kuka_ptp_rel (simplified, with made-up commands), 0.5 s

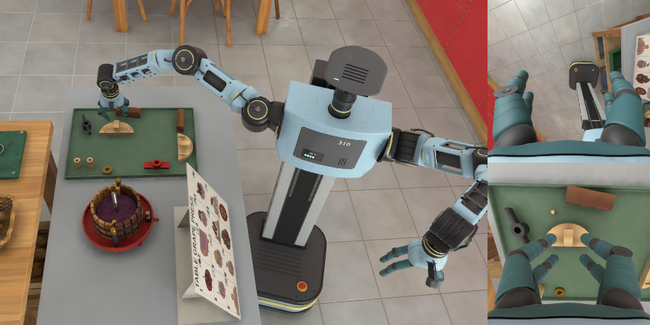R joints 63 123 -115 57 -58 61 -5, -58 -770 106, -16 -5 -99, -33 94 0, 34, tips 19 -25 131, 19 25 131, -19 25 131, -19 -24 131. L joints 140 37 -123 81 127 -98 125, 488 227 413, 0 0 -100, 0 -100 0, 112, tips 19 66 131, 19 -66 131, -19 -66 131, -19 66 131. Torso joints 735. Base. Camera 1073 -200 1453, -61 -3 -79, -19 97 11

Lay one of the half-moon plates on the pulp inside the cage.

R: PTP_REL {A1 0.29, A2 -0.28, A3 -0.49, A4 -0.43, A5 0.26, A6 -0.11, A7 -0.24}
